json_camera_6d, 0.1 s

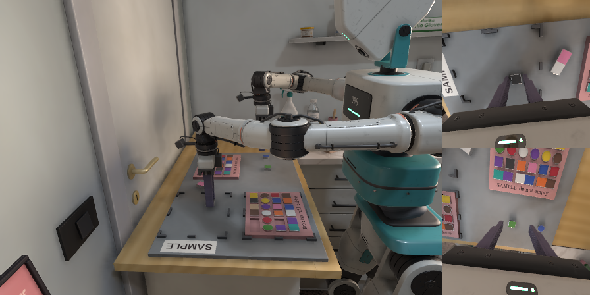R 165 -13 1156, 5 94 35, 9 -35 93, 72. L -36 171 933, 5 94 34, 4 -35 94, 38. Base. Camera 509, -5 -94 -34
{"right": {"position": [0.165, -0.013, 1.156], "rotation": [-0.995, 0.012, 0.101, 0.091, -0.348, 0.933], "gripper": 0.072}, "left": {"position": [-0.036, 0.171, 0.933], "rotation": [-0.998, 0.033, 0.052, 0.038, -0.345, 0.938], "gripper": 0.038}, "base": [0.000, 0.000, 0.000]}

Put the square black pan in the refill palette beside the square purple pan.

{"right": {"position": [0.165, -0.013, 1.156], "rotation": [-0.995, 0.012, 0.101, 0.091, -0.348, 0.933], "gripper": 0.072}, "left": {"position": [-0.036, 0.171, 0.932], "rotation": [-0.998, 0.034, 0.052, 0.038, -0.345, 0.938], "gripper": 0.023}, "base": [0.000, 0.000, 0.000]}
